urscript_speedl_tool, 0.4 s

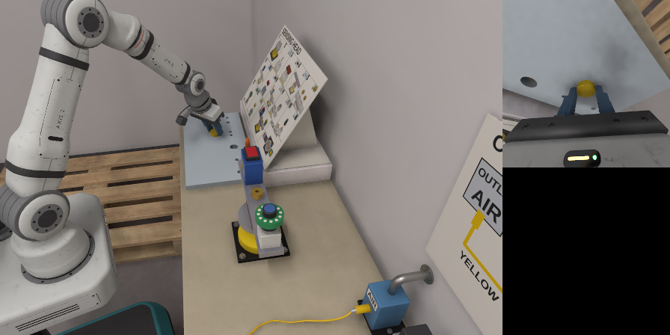R -133 654 1018, 22 93 30, -81 0 58, 34. Camera 673, -1 63 78, 100 2 0

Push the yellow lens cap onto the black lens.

speedl(in_tool([-0.005, 0.000, -0.008, 0.00, 0.00, 0.00]), a=5)
rq_move(255)
